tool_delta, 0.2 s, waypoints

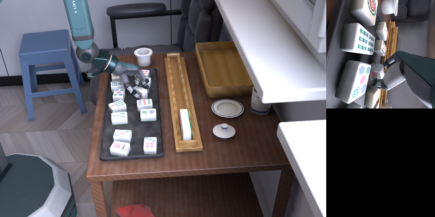R -95 751 1128, 49 72 -49, 70 0 71, 15, tips 16 25 124, 16 67 125, 6 43 74. Camera 779, -2 59 81, 100 3 0

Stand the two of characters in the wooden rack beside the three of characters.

R500500500500500500494t499505500i500495500m500500500
